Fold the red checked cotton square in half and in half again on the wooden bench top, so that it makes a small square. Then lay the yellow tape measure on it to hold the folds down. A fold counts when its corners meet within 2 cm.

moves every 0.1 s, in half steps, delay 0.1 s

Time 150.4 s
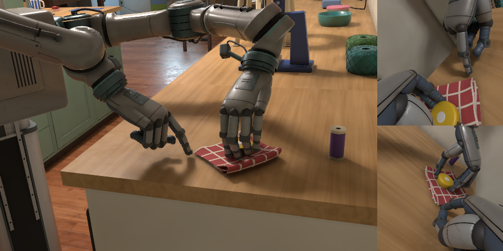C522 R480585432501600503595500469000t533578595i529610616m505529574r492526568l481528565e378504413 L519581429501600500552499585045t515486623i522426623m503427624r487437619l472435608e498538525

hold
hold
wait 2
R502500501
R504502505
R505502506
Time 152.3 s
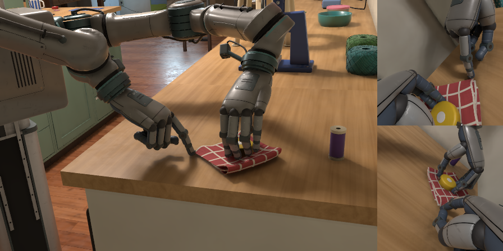C522 R481586434501600503595500470000t533578595i529610616m505529574r492526568l481528565e379504414 L519581429501600500552499585045t515486623i522426623m503427624r487437619l472435608e498538525

R489494495
hold
R500500500
hold
R498498499 Lt500492499i499506500m500505499
R490486493 L502498501499500502500t500497500i500502500m500502500
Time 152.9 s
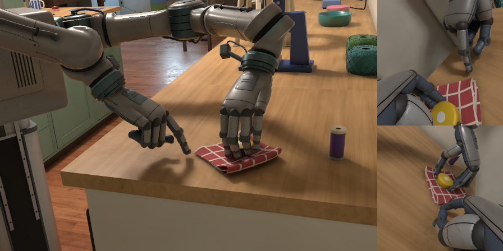C522 R479584432501600503595500470000t533578595i529610616m505529574r492526568l481528565e377503413 L519581429501600500552499585045t515486623i522426623m503427624r487437619l472435608e498538525

R482472490 L501498503496500502500t500501500i500499500m500499500r500499500l500499500
R480472486495498494500 L501498503496500502500t500503500i500497500m500497500r500496500l500496500
R482480483486496488500 L502498504t500505499i500495499m500495499r500494500l500494500
R486490485481496482500 L502498504499500502500t500512499i500484499m500484499r500481501l500482498
R491496489477494480500 Lt500507499i500488499m501487499l501484498
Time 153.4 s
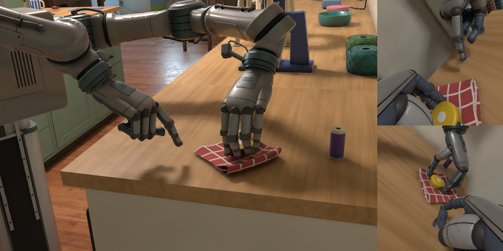C522 R475579429506600498596494471000t533578595i529610616m505529574r492526568l481528565e371500413 L519580430499600498552502585051t515490623i521423624m503423624r487433619l472432608e498538526

R491502492476494479500 Lt500501500m501492499r500486500l501487498
R491504492477494477500 L500498500i500499500r500491499l500491498
R492504490477494477500 L500492500t500497500
R493504488476494479500 L500484500t500503500i500497500m500497500r500492500l500493498
R493504488474494478500 L500472500t500503500
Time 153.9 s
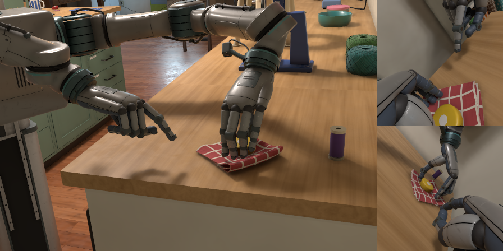C522 R473579425526594479593469480000t533578595i529610616m505529574r492526568l481528565e366499412 L519579430499600498552502585068t515494622i521411623m504411623r487413619l472412605e498538526

R493504488475494476500 L500460500m500497500l500497499
R495506487477494477500 L502444511
R495506489479494478500 L504436522
R496502495486494485500 L507442536500488500500
R499500497493498495500 L509456550501476498500
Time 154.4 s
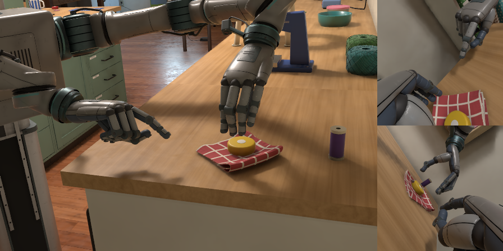C522 R472580422547580462585448494000t533578595i529610616m505529574r492526568l481528565e365504407 L520567432499600498552502586073t515496622i522408622m504408623r487407620l472408603e497533528

L511462566503472499500
L514460575503472499500
L514460575502472501500
L512462571502474501500
L510468563503478499500e489510551
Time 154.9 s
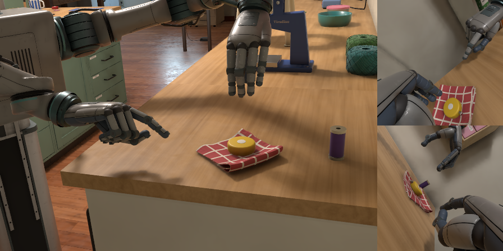C522 R472580421549578460584446496000t533578595i529610616m505529574r492526568l481528565e365505407 L523556450500600499529501596073t515496622i522408622m504408623r487407620l472408603e496531546

L508474549503482499500
L505486528
R500500500
hold
L501500498500500500500
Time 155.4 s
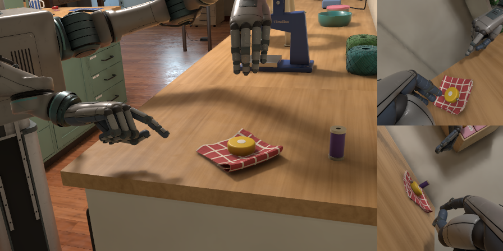C522 R472579421548578460584446496000t533578595i529610616m505529574r492526568l481528565e365505407 L524551461500600500516500599073t515497622i522408622m504408623r487407620l472408603e494532555

R499498502 L500500500
R499484504
R499466509
R498450513
R497440515e473472515
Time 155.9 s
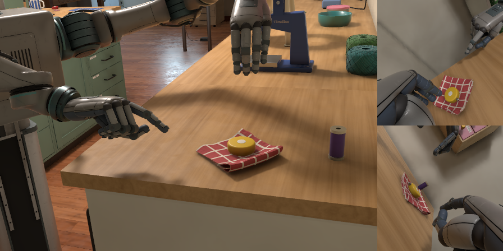C522 R472576422548578460584446496000t533578595i529610616m505529574r492526568l481528565e364502408 L524551460500600500516500599073t515497622i522408622m504408623r487407620l472408603e494532555

R498432518
R498432518
R498440518 L500500500
R498452513
R498472506
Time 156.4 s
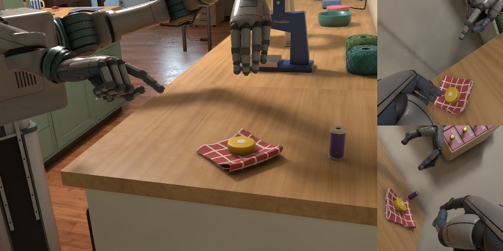C522 R471559427548578460584446496000t533578595i529610616m505529574r492526568l481528565e357494414 L524551460500600500516500599073t515497622i522408622m504408623r487407620l472408603e494532555

hold
hold
hold
hold
Rt499493507i499499501m500501505r500500501
Rt496470523i496497502m500508523r499501515l500501503
